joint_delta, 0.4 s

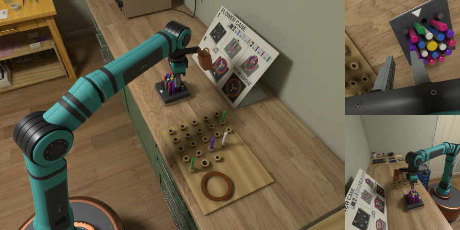R joints -34 12 77 0 91 34, 651 406 129, 0 0 -100, 0 100 0, 28. Camera 444 -363 861, 15 62 -77, 97 -24 0

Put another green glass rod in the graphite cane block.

R582520473498507418500
